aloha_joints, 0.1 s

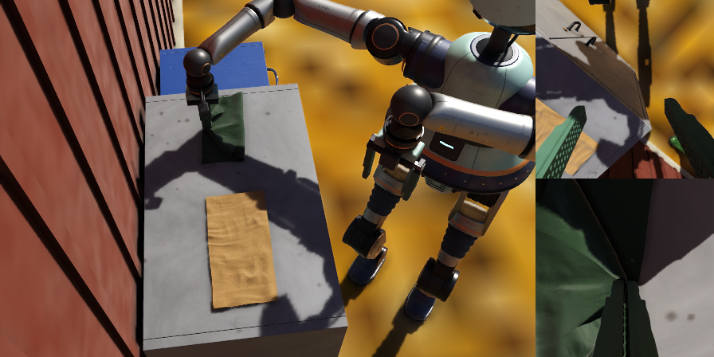R joints 51 91 -59 82 -88 83 -48, 342 -588 21, -1 0 -100, 64 -77 -1, 2. L joints 126 1 -97 69 125 -97 69, 409 -41 273, 0 0 -100, 0 100 0, 80. Torso joints 358. Camera 1048 127 1178, -46 -33 -82, -58 81 0
[2.192, 0.010, -1.687, 1.205, 2.190, -1.697, 1.199, 1.00, 0.893, 1.583, -1.022, 1.433, -1.543, 1.451, -0.838, 0.02, 0.358]

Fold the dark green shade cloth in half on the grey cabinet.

[2.192, 0.010, -1.687, 1.204, 2.190, -1.697, 1.199, 1.00, 0.894, 1.583, -1.021, 1.432, -1.542, 1.452, -0.838, 0.32, 0.358]
